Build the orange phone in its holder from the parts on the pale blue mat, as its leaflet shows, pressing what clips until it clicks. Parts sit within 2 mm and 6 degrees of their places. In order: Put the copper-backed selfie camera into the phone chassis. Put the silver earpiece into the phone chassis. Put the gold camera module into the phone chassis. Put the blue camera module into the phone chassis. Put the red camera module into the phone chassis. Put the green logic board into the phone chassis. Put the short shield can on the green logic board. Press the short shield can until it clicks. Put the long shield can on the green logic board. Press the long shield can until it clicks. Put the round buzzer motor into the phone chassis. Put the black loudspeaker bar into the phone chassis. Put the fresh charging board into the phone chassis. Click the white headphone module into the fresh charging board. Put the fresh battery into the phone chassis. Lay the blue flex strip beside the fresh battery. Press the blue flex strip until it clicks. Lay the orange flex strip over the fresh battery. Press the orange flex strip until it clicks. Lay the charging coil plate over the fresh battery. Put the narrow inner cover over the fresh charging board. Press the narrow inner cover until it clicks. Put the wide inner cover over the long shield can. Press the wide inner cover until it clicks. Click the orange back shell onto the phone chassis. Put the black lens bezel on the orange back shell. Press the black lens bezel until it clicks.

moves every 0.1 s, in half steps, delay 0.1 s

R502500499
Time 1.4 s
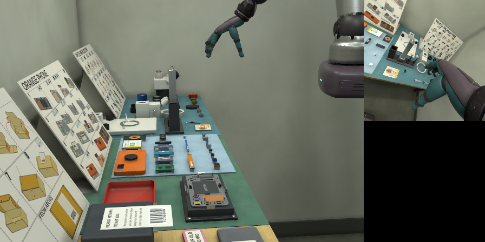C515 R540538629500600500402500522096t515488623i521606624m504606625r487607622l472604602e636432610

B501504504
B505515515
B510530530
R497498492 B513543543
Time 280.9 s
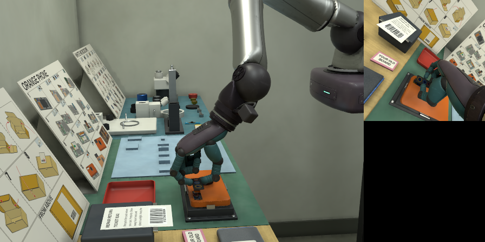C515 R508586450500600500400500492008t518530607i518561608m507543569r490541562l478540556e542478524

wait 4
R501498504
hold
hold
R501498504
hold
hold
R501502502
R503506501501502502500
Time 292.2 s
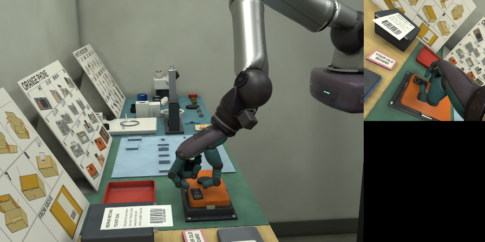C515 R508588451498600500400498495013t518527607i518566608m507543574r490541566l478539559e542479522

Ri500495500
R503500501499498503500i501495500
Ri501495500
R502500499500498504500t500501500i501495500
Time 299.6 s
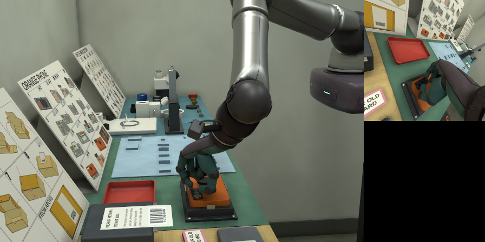C515 R509589450497600502439497579010t517529606i518564608m506544574r490540566l478539559e544492505

R503496501499580498500
R503498503499566498500
R503498503500548500500
R503498503500526500500
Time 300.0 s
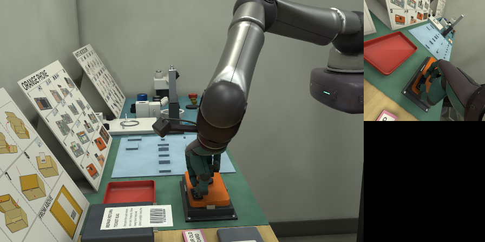C515 R509589450499600502481498598010t517529606i518564608m506544574r490540566l478539559e545501498

hold
hold
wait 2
R501502502500502500500
R501504502
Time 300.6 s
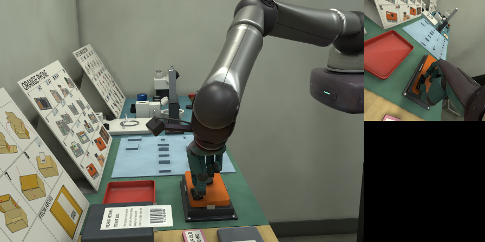C515 R509589450500600502489498599010t517529606i518564608m506544574r490540566l478539559e545503497

R501508502
R501510502500502500500
R501510502
R501508502
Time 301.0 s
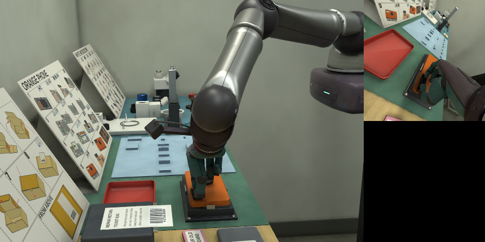C515 R509590450500600502490498599010t517529606i518564608m506544574r490540566l478539559e545504497

R501504502500502500500
hold
R503500501500504500500
R503500503500506500500
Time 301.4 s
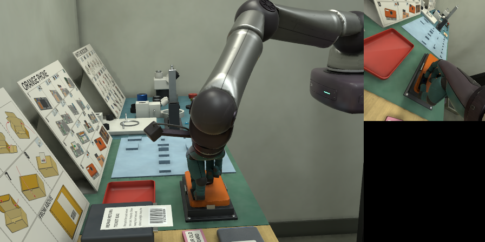C515 R509591450500600502491498600010t517529606i518564607m506544574r490540566l478539559e545506496

R503500503500506500500
hold
R503500503500502500500t501500501
R503500501500502500500i500501501
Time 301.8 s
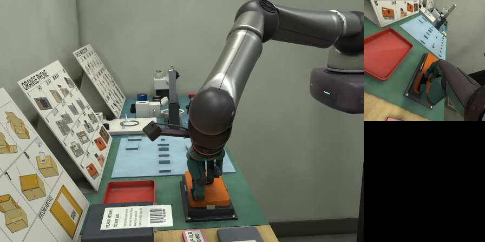C515 R509591450500600503494497600010t517529606i518564607m506544574r490540566l478539559e545506496

hold
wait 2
R501502504
R501504504500502500500
R501508504
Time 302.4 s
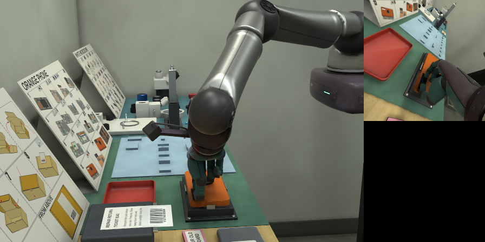C515 R509591450500600503495497600009t518530606i518565608m506544574r490540566l478539559e546506496

R501512502
R501520502500502500500
R503526501t500500501i499500501
R503528501
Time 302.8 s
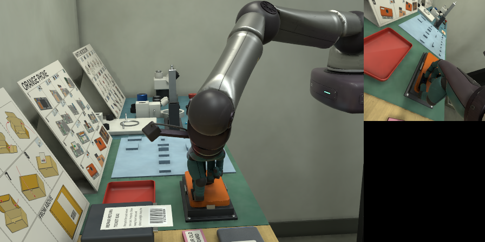C515 R509591450500600502496498600009t517530606i518565607m506544574r490540566l478539559e546507495

R503528503
R503528503i500500501
Rt501502500i500498500m500500499r500500499
R503524503t501504500i501496500m500500497r500500497l501500497
R503518503t501505500i501494500
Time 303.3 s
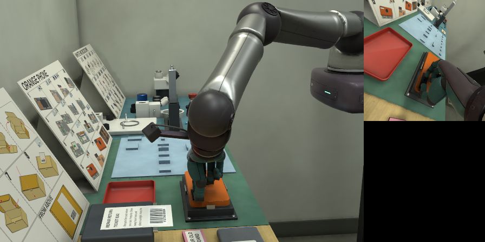C515 R509592450499600502497498600009t517530604i518566606m506544574r490540566l478539559e546508495

R502510506m500500497r500500497
R501502504m500500497r500500497l501501498
R501498504i500497500m500500497l501501498
R503494503m500500497r500500497l500500498
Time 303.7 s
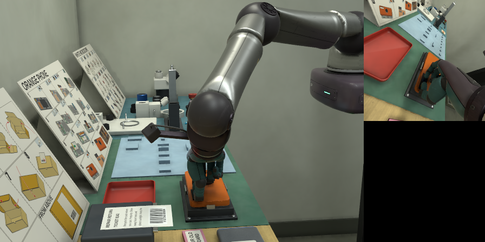C515 R509592450500600503497497600003t518534604i518561606m506544570r490540562l479540556e546508495

Rt500499501i499500501m500500497r500500497l500500498
Rt500497501i500501501m500500497l500500498
Rt499494502i499504502m500500506r500500506l500499505
R501498502t500495502m500500506
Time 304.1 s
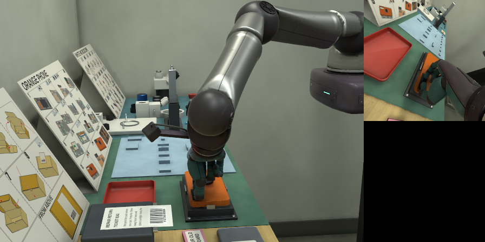C515 R509591450500600503496497600004t518533605i518561606m507544566r490540559l479540553e546507496

Rt500497501m500500506
hold
Rm500500502l500500501
hold
Rt500499500
Rt499492500i499507500
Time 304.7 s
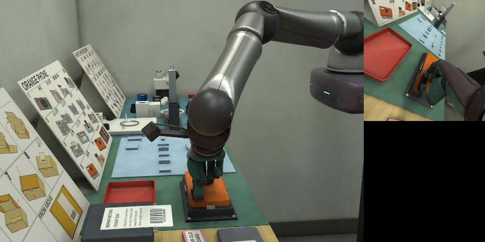C515 R509591450500600503496497600009t517530606i518564608m507543574r490540566l479539560e546507496

R501496502t498484501i498515500
R501492502t498485500i498517499
R503486503t498487500
R503478503t500496500i500501500
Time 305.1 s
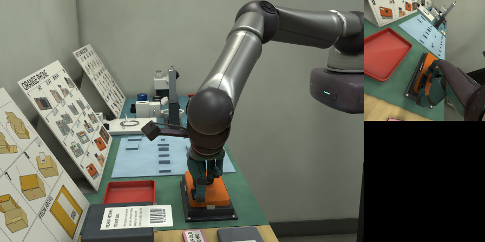C515 R509591450500600503496497600031t516516607i516580607m507544574r490540566l478539560e546507496

R508466505t500501500i500496501
R514456510t501503499
R527446516
R536442523
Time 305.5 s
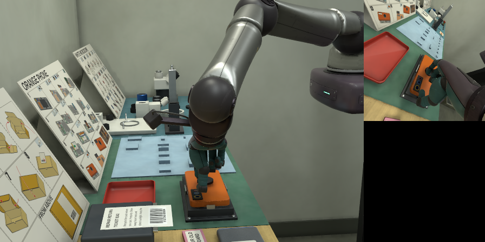C515 R510585451500600503496497600030t516516607i516577608m507544574r490540566l478539560e545503497

R545438528t500501500
R550440531e503430537
R549446529e510432526
R542456527e513440519
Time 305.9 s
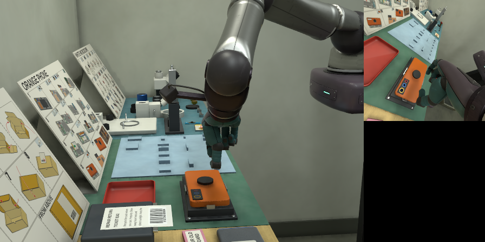C515 R517576455500600502496498600028t516517607i516577608m507544574r490540566l478539560e544492504

R531468521
R520478514
R514488508
hold
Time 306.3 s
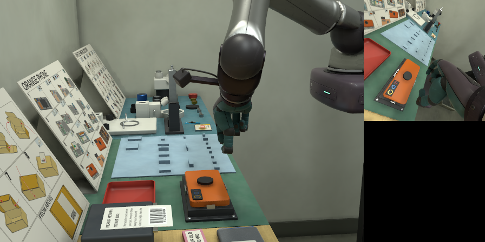C515 R523569458500600502496498600028t516517607i516577608m507544574r490540566l478539560e546483507

R503498503
hold
hold
hold
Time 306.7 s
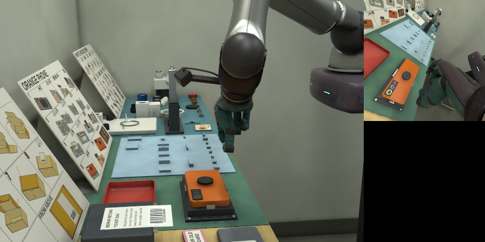C515 R524569459500600503496497600028t516517607i516577608m507544574r490540566l478539560e546482508

hold
hold
hold
hold
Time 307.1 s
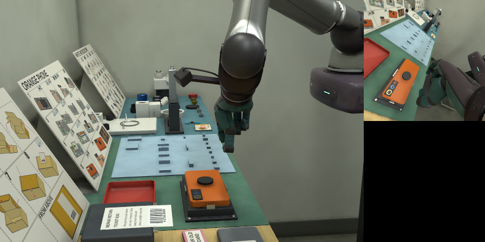C515 R524569459500600503496497600028t516517607i516577608m507544574r490540566l478539560e546482508

done
